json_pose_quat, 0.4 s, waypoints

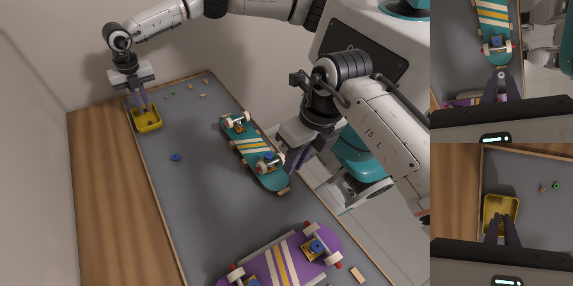R 623 -329 62, 0 -1 -100, -99 -11 0, 13. L 306 105 143, 0 0 -100, -99 -10 0, 17. Base. Camera 564 297 588, -19 -58 -79, -94 34 -2
{"right": {"position": [0.623, -0.329, 0.062], "rotation": [0.001, 0.744, -0.668, 0.002], "gripper": 0.013}, "left": {"position": [0.306, 0.105, 0.143], "rotation": [0.001, 0.743, -0.669, 0.000], "gripper": 0.017}, "base": [0.000, 0.000, 0.000]}

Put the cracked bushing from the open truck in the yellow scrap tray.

{"right": {"position": [0.623, -0.328, 0.030], "rotation": [0.001, 0.744, -0.668, 0.003], "gripper": 0.000}, "left": {"gripper": 0.000}}
